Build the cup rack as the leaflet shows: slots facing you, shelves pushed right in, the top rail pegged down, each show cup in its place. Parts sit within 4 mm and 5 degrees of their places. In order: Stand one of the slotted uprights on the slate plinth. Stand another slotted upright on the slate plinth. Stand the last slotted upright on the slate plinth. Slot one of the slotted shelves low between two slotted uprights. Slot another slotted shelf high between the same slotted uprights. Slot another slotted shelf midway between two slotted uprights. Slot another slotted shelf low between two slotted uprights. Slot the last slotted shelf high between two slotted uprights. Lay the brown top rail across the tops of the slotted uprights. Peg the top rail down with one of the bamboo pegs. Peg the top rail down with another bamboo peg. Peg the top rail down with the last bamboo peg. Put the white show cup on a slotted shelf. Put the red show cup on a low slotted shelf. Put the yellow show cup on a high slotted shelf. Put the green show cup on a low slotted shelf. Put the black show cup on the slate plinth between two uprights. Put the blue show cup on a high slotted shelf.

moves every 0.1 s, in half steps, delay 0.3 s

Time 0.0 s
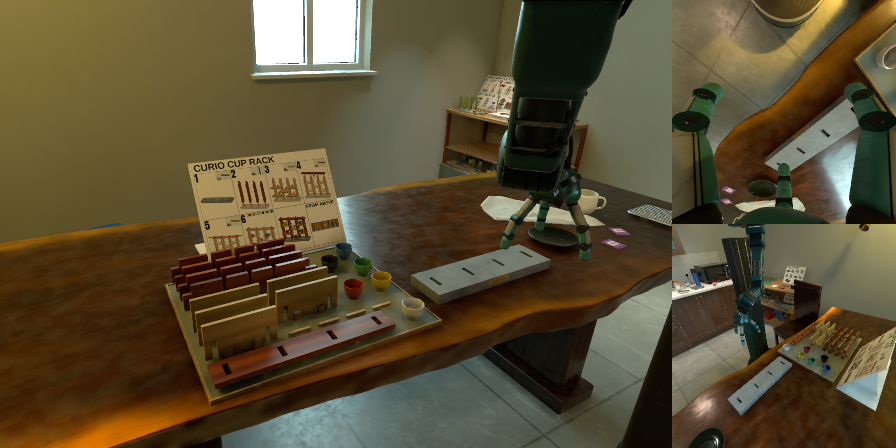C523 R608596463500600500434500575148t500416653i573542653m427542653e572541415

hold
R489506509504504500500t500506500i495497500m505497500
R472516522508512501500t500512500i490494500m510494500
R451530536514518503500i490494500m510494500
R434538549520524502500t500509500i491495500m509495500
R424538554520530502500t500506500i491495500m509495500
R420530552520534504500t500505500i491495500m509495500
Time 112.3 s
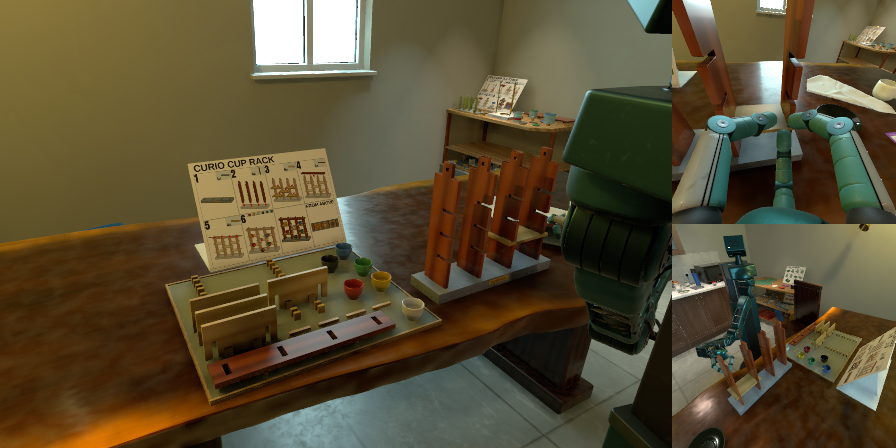C523 R644603516473525593590541515018t500480651i514508650m486508650e630612420

R495390510479504484500
R475394514481504483500
R457402515481506485500
R441406516483506485500
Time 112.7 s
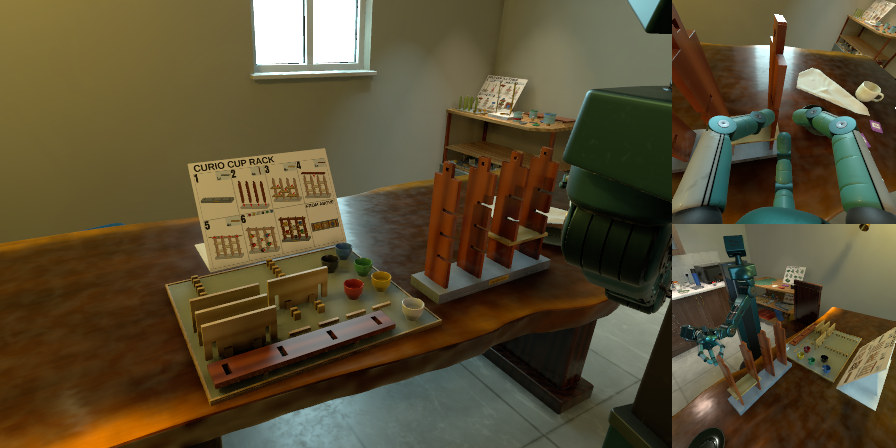C523 R647580518479544587595531507027t500478653i519511652m481511652e637596430

R427418518485504487500
R415430518485502489500
R407444519487502491500
R401454517489502493500
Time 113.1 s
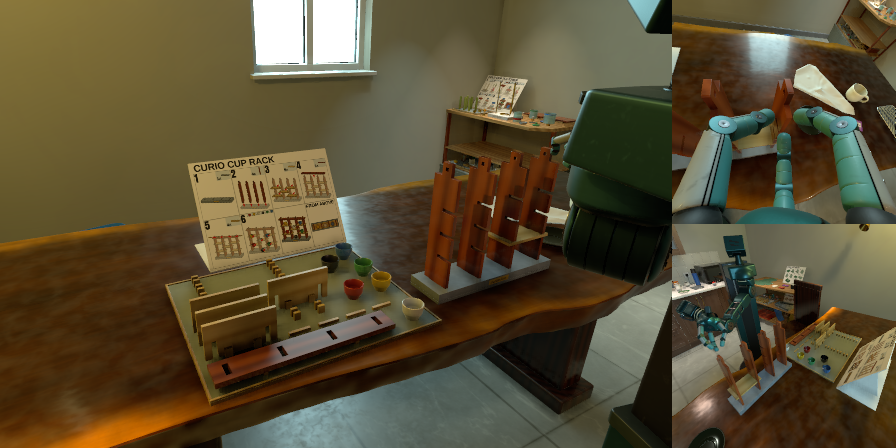C523 R635560521488557581598521500028t500478653i519511652m481511652e634582441

R395464516490500495500
R393476512488500497500
R390484510490500497500
R390490508490500497500
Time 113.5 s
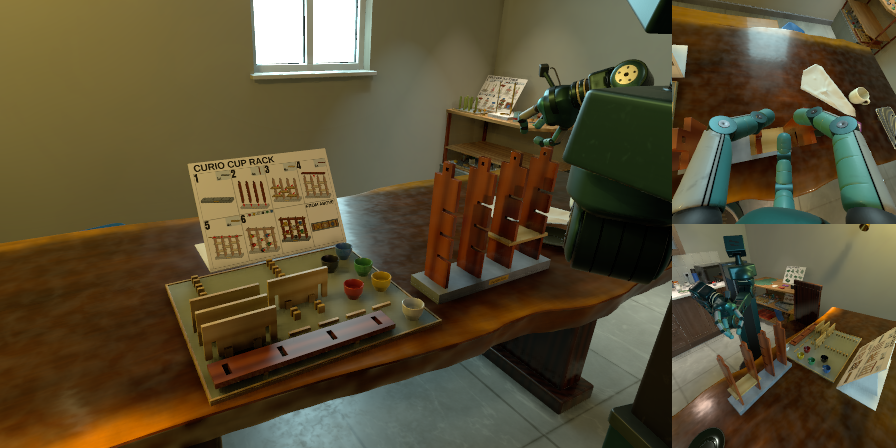C523 R615550525492565576599515497028t500478653i519511652m481511652e622573451

R390496504490498499500
R392504500488498499500
R391510496488498499500
R391514494488498501500
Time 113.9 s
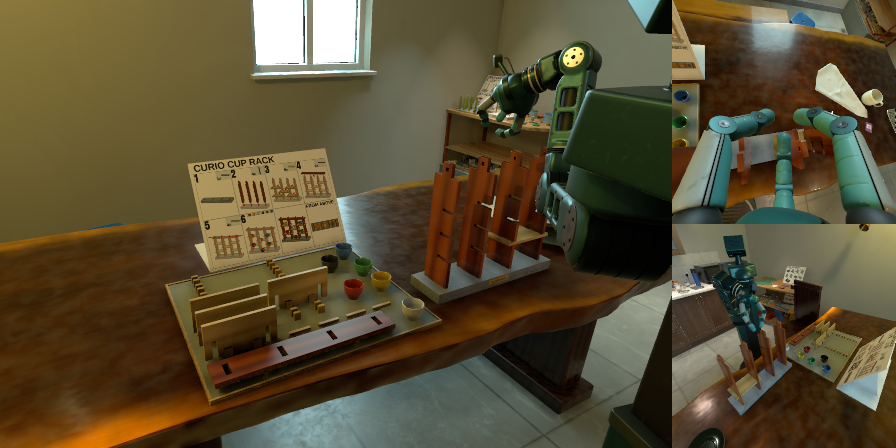C523 R591548527494571570599513496028t500478653i519511652m481511652e605569458

R391518492488498501500
R393522490488498499500
R397524486488498499500
R398530480488498499500
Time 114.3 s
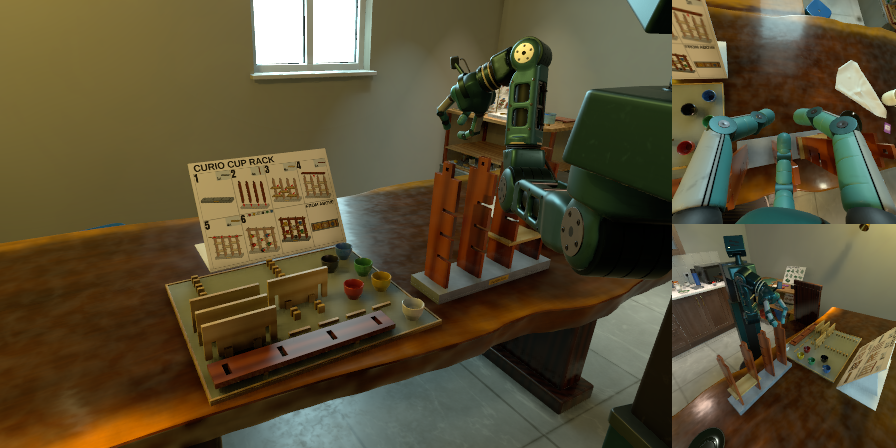C523 R568551526493577563599512496028t500478653i519511652m481511652e588569461

R400536473486498499500
R402538471486498499500
R402538471486498497500
R402540471486498497500
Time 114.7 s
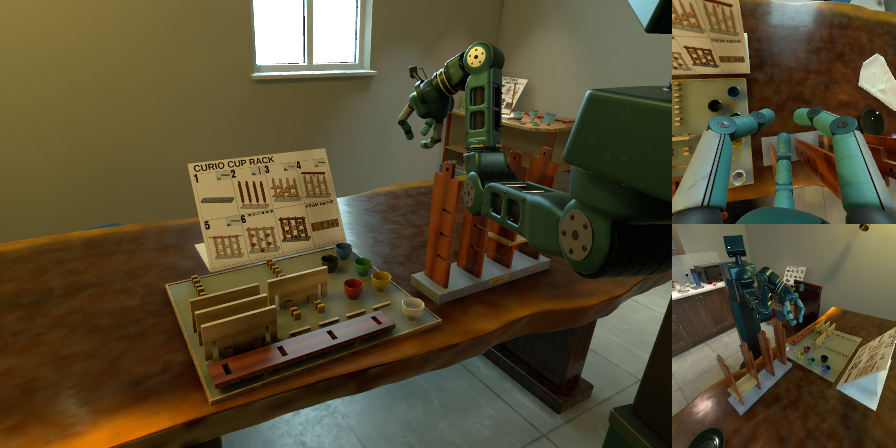C523 R545558521493583555599511496028t500478653i519511652m481511652e572571459

R405544469486498497500
R411548463486498495500
R417552458483500493500
R418556456483500493500
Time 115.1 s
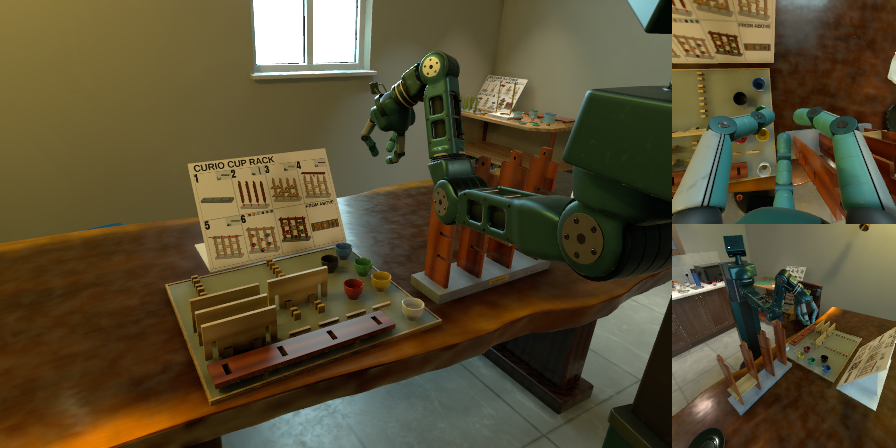C523 R524567515494589546600508496028t500478653i519511652m481511652e557573455

R418558454485498493500
R418558454485498493500
R422560454485500493500
R430568451483500491500
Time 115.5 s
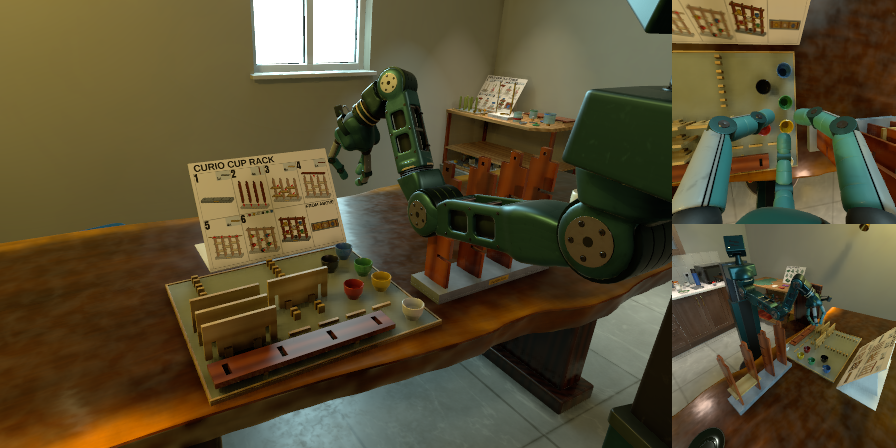C523 R507579505499594535600502496028t500478653i519511652m481511652e545577448

R438572449483500491500
R444576448483500489500
R446576448483502489500
R450574450485502489500
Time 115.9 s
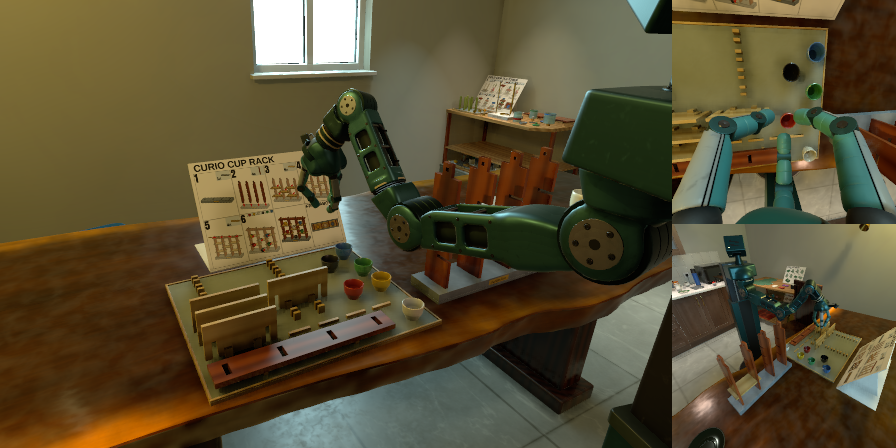C523 R491593494505597523600495496028t500478653i519511652m481511652e536580441

R457566455487500491500
R467550466490500495500
R478530480494500496500
R491512491
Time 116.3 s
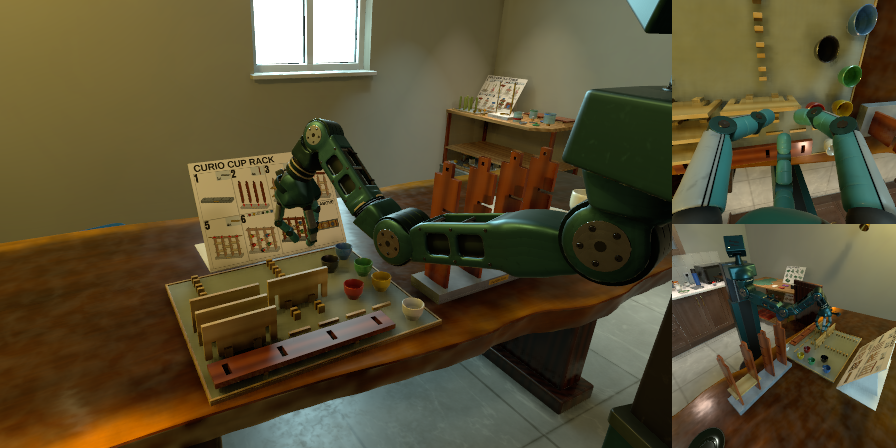C523 R481609483514598512599486496028t500478653i519511652m481511652e530583435

hold
hold
hold
hold
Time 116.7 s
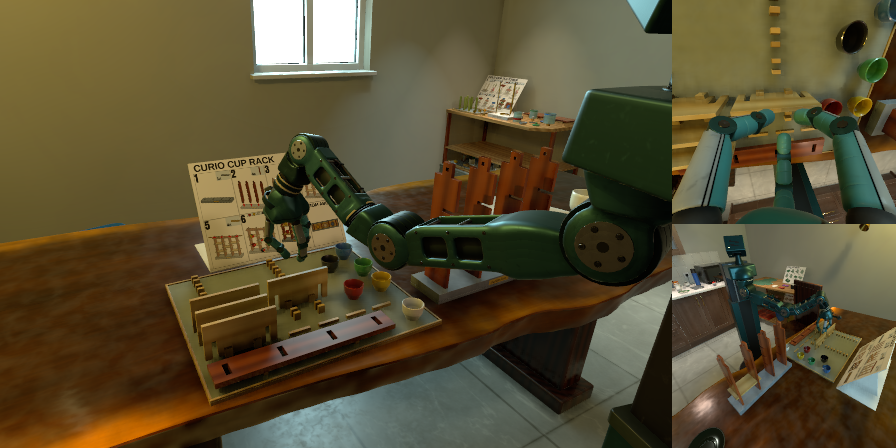C523 R478613481516598509599484497028t500478653i519511652m481511652e528583433

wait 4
R500520500498500500500
R500540502
R502552502498500500500
R502552502
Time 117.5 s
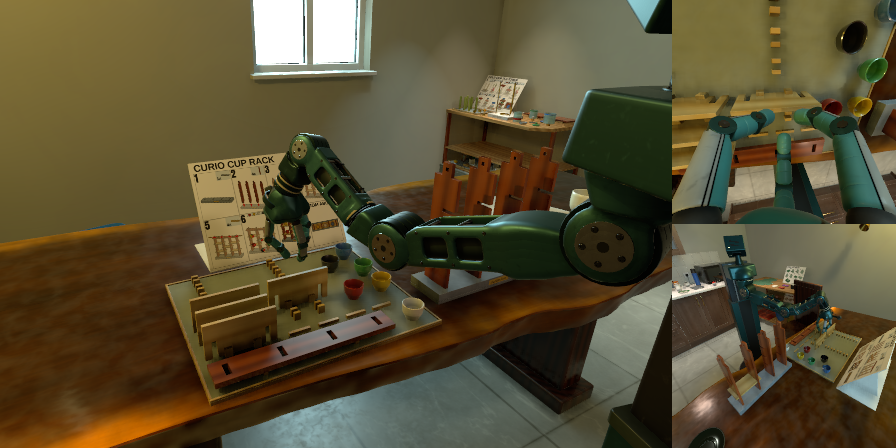C523 R478615481515598509599485497028t500478653i519511652m481511652e528584433

R500544500
R500536500
R500530500
R502528500
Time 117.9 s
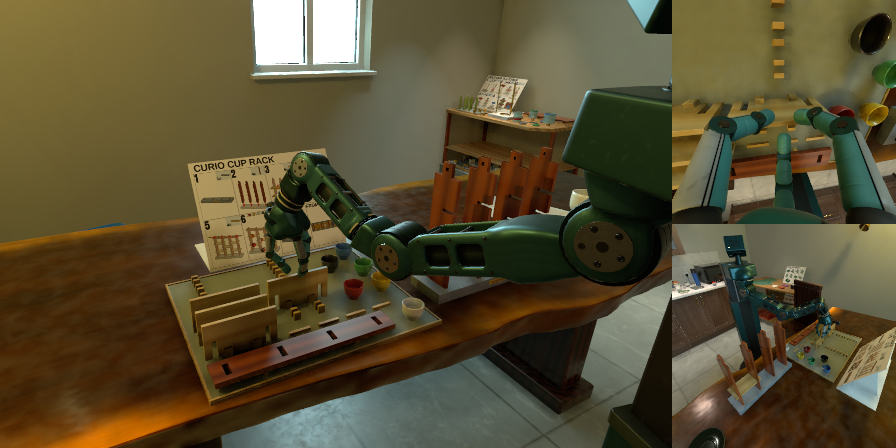C523 R478625481515599507599485497028t500478653i519511652m481511652e530589432

R500516500
hold
hold
Rt500504500i498499500m502499500
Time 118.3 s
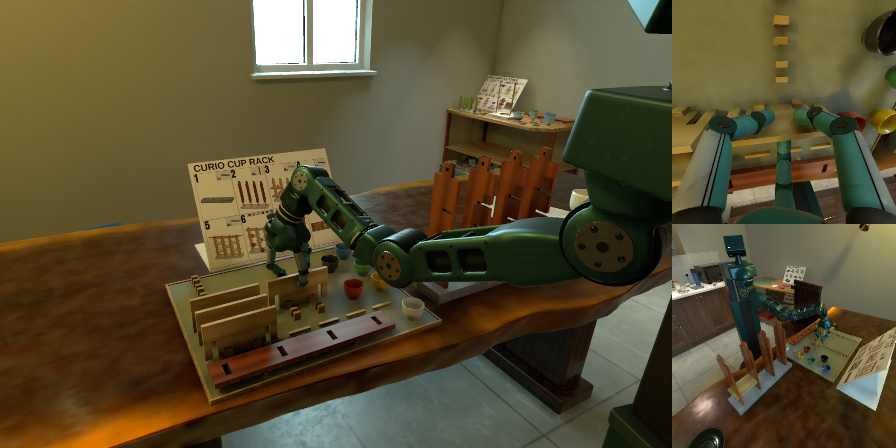C523 R478631481515599508599485497028t500478653i519511652m481511652e531591431

Rt500509500i493496500m507496500
Rt500505500i496498500m504498500
Rt500509496i488493495m512493495
Rt500503500i498499500m502499500
Rt500504500i497498500
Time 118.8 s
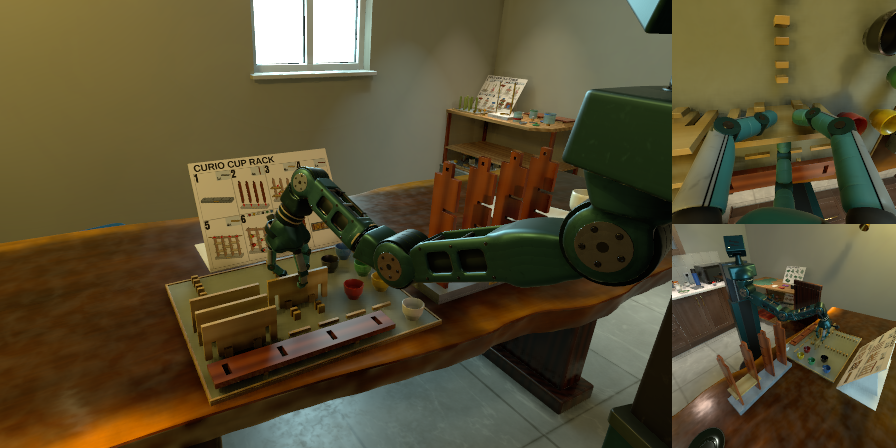C523 R478631481515599508599485497017t500485653i515509653m485509653e531591431

Rt500499500m501499499
Rt500511493i485491490m517490489
Rt500521485i473484478m530483477
Rt500526482i469482472m534480471
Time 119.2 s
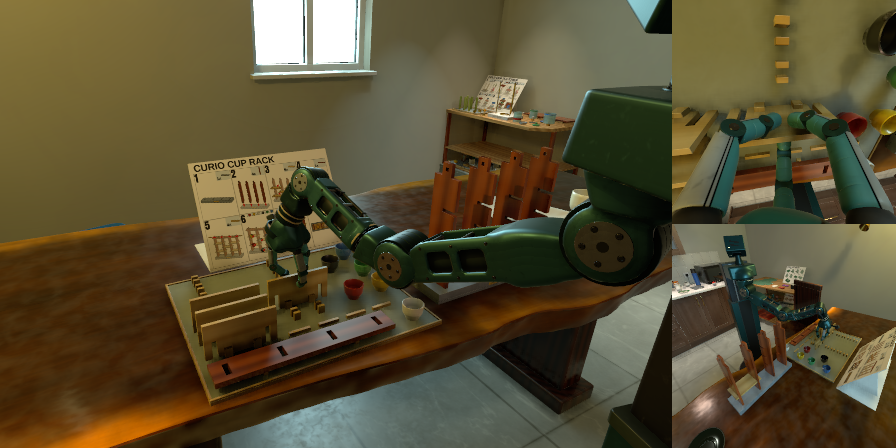C523 R478631481515599508599485497011t500488652i512507652m486508653e531591431

R500496500
R500480500t500520486m535480471
R500460500
R500440500
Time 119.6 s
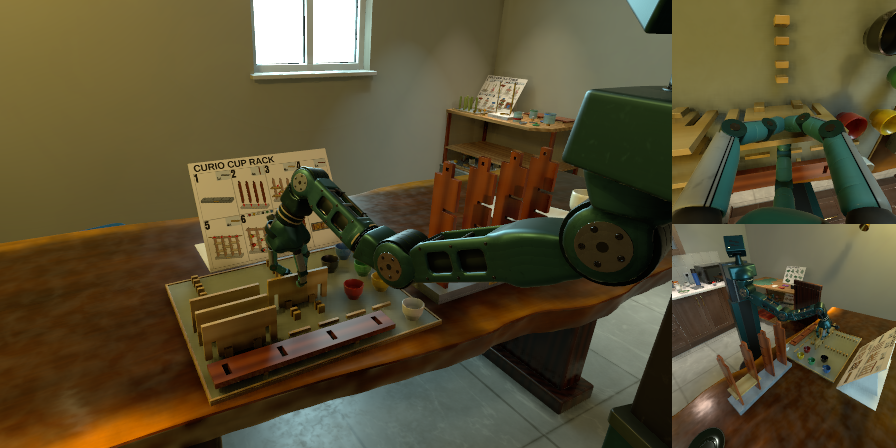C523 R478631481515599508599485497002t500494648i506503648m487508651e531591431

R500426502500500502500
R505412512502500506500
R514404527509500511500
R523412544517500519500
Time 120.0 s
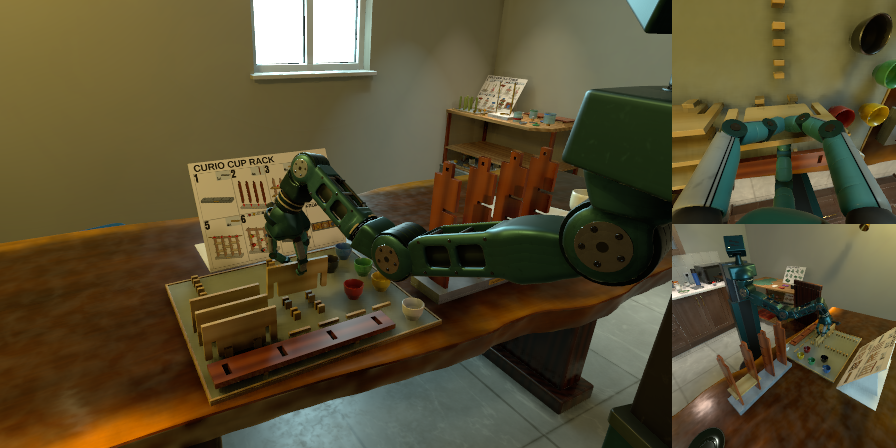C523 R478619481515599508599486497002t500494648i506503648m487508651e530586433

R528426558522498526500
R533434564524498530500
R535436566524498530500
R543434563526498528500
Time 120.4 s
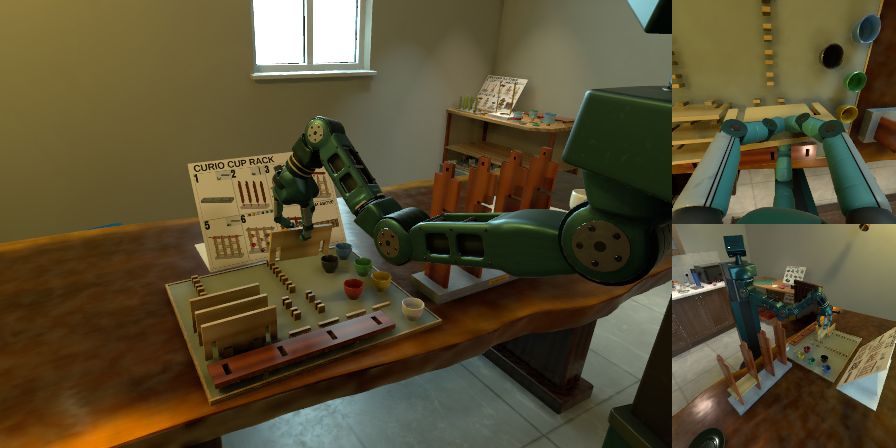C523 R482601490501598519600500497002t500494648i506503648m487508651e533583438

R551432558528498524500
R560432554530498522500
R568430551532498522500
R574430547532498522500
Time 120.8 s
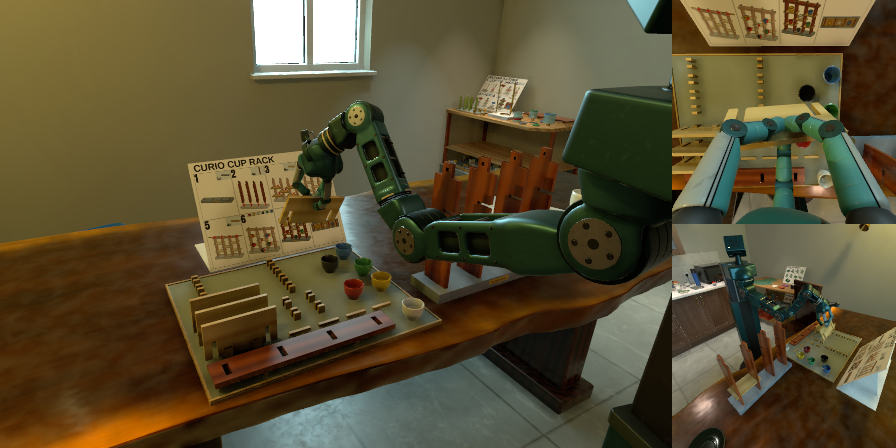C523 R490586504481591538598521501002t500494648i506503648m487508651e543585444

R577432542532500520500
R583438536531502516500
R588440529531502514500
R590442525529502512500
